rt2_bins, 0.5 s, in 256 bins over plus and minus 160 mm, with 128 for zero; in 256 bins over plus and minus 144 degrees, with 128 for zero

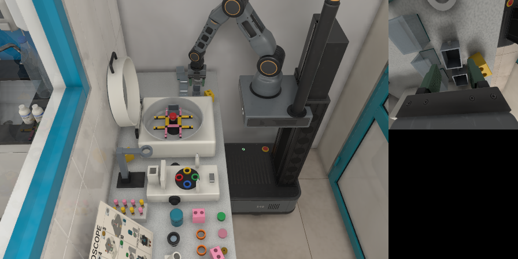R 401 -128 88, 0 1 -100, -100 5 0, 56. Base. Camera 417 1229 1228, 0 -67 -75, -100 0 0

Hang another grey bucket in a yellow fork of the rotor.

0 128 127 120 128 128 128 103 128 128 128
